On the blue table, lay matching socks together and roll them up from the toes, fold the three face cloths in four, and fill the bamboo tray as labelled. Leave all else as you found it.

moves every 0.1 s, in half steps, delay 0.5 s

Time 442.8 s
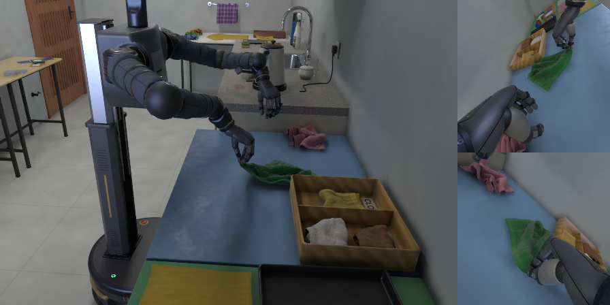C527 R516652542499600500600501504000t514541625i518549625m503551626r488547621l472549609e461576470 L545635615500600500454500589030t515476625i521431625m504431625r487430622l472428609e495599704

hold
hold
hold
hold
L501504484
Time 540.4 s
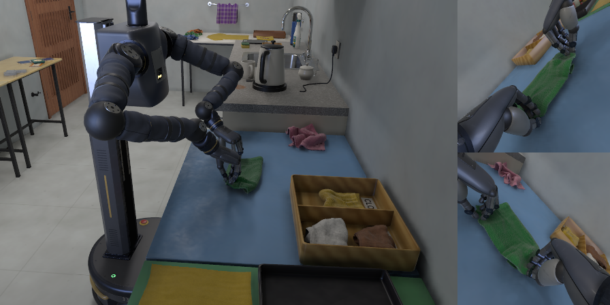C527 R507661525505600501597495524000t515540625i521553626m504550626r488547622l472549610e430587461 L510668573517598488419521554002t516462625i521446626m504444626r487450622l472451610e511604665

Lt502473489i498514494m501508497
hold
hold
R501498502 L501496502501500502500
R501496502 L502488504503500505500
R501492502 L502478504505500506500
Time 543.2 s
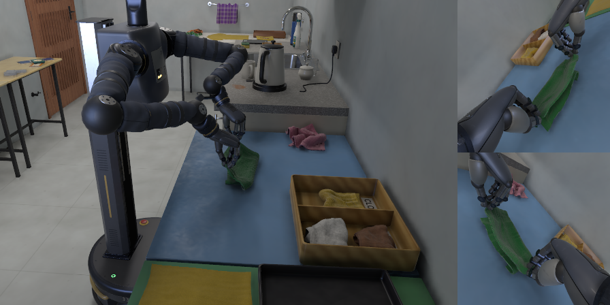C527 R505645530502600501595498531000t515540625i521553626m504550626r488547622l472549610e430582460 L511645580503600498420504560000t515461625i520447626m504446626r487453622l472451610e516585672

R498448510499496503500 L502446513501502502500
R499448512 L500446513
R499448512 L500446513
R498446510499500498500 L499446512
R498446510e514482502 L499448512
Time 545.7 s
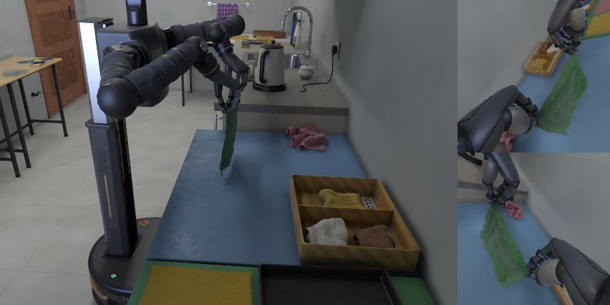C527 R504603538500600500593500537000t515540625i521553626m504550626r488547622l472549610e440572461 L511603589499600500422499562000t516461625i520447626m504446626r487453622l472451610e512556684

hold
hold
hold
hold
hold
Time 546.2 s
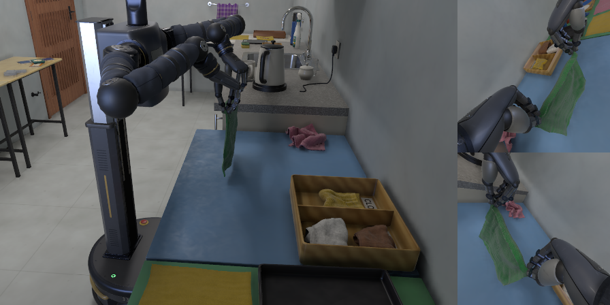C527 R504603538500600500593500537000t515540625i521553626m504550626r488547622l472549610e440572461 L511603589499600500422499562000t516461625i520447626m504446626r487453622l472451610e512556684

hold
hold
hold
hold
hold
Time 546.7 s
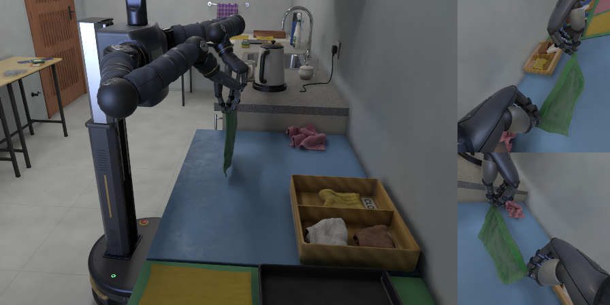C527 R504603538500600500593500537000t515540625i521553626m504550626r488547622l472549610e440572461 L511603589499600500422499562000t516461625i520447626m504446626r487453622l472451610e512556684

hold
hold
hold
hold
hold
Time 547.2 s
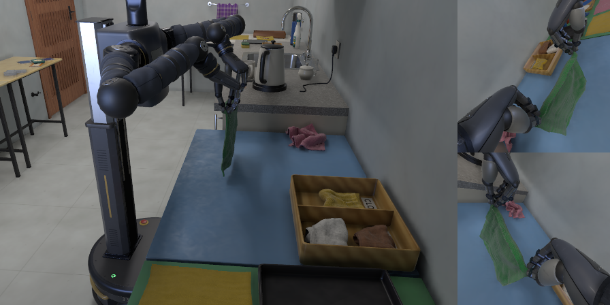C527 R504603538500600500593500537000t515540625i521553626m504550626r488547622l472549610e440572461 L511603589499600500422499562000t516461625i520447626m504446626r487453622l472451610e512556684

hold
hold
hold
hold
hold
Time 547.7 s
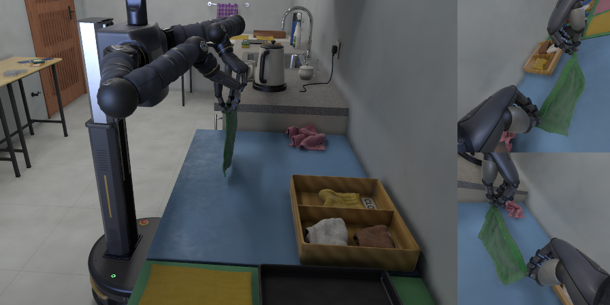C527 R504603538500600500593500537000t515540625i521553626m504550626r488547622l472549610e440572461 L511603589499600500422499562000t516461625i520447626m504446626r487453622l472451610e512556684

hold
hold
hold
hold
R496512500499500503500 L496510502501500502500
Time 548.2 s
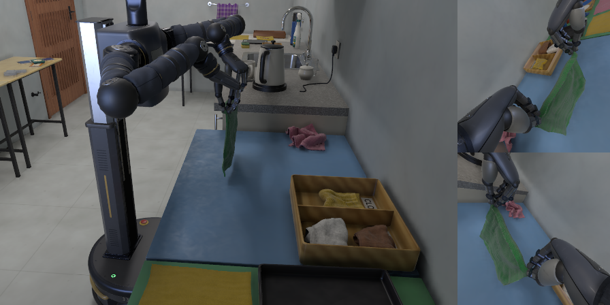C527 R504603538500600500593500537000t515540625i521553626m504550626r488547622l472549610e440572461 L511603589499600500422499562000t516461625i520447626m504446626r487453622l472451610e512556684

R491524500498500505500 L492522502505500504500
R491532500496500509500 L492532502505500506500
R495534498494500510500 L496534502506500508500
R508526498496500506500 L508526503505500506500
R521516496499500503500 L521516498
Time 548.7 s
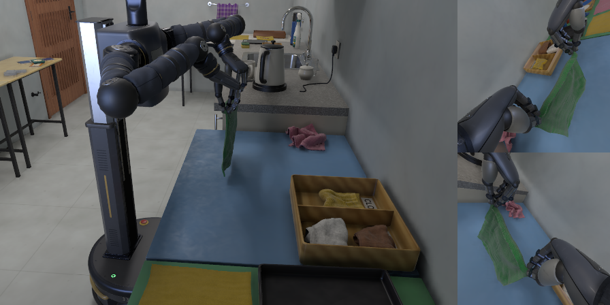C527 R504604538500600500593500537000t515540625i521553626m504550626r488547622l472549610e440573461 L511603589499600500422499562000t516461625i520447626m504446626r487453622l472451610e512557684

R536510495 L536510495
R546508494 L546508494
R548508493 L548510493
R544512493 L544512493
R537518493 L538516494e502508499
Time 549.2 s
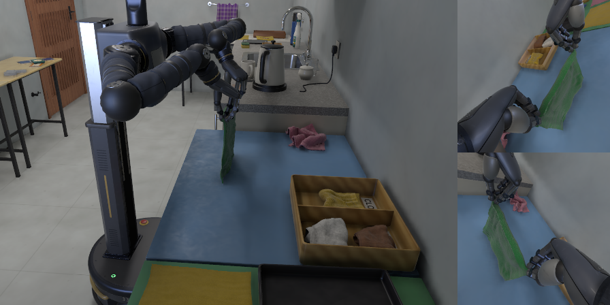C527 R504612537493600497593508537000t515540625i521553626m504550626r488547622l472549610e442575462 L512611590494600505422492562000t515461625i520447626m504446626r487453622l472451610e513560682

R533522494501500497500 L534522496499500498500e501510502
R531526495e508506503 L531528495498500496500e501516502
R531530495501500497500 L531530495e502516499
R531530495500500496500 L531532495496500497500
R529532494500500496500 L531532495
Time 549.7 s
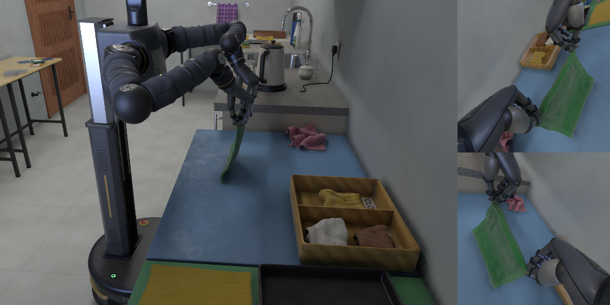C527 R515614536493600497593508537000t515540625i521553626m504550626r488547622l472549610e449577464 L523614588494600505422492562000t515461625i520447626m504446626r487453622l472451610e514563682

R529532494 L528530497498500496500
R527530495503500496500 L528530497498500496500
R527532495503500496500 L528532497496498497500
R527532495502500495500 L527532495496500497500
R527532495 L526532498498500496500
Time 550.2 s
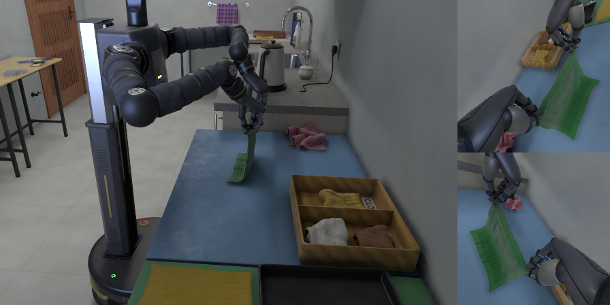C527 R524622534495600498593505537000t515540625i521553626m504550626r488547622l472549610e452581465 L532622587495600503422494563000t515461625i520447626m504446626r487453622l472451610e514568682

R525532496502500495500 L523532497498500496500
R519528497 L519528497498500496500
R513518498 L514520497498500496500
R506508499 L506508499
hold
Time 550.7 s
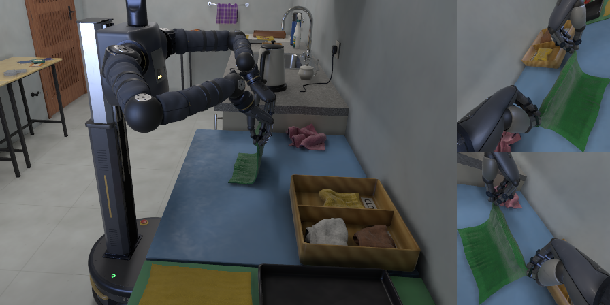C527 R533632533499600499593502537000t515540625i521553626m504550626r488547622l472549610e454585467 L540632585498600501422498562000t515461625i520447626m504446626r487453622l472451610e514574681

hold
hold
R500500500 L500500500
hold
R498506501 L498506501
